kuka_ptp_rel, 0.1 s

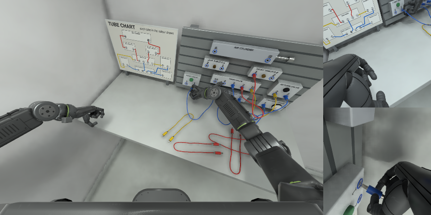R joints 40 29 -36 66 69 -41 146, 700 -182 88, 79 61 0, 0 -1 -100, 1, tips 15 29 90, 15 48 91, 6 38 52, -9 36 47, -18 35 43. L joints 17 80 -35 112 97 -40 0, 436 291 121, -15 -34 -93, -92 40 0, 14, tips 14 -21 90, 14 -59 91, 5 -37 62, -8 -34 56, -18 -33 51. Torso joints 709. Base. Head 0 52. Camera 129 1 613, 62 0 -78, 0 -100 0

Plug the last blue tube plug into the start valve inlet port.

R: GRIP(0.6)
L: GRIP(14.4)
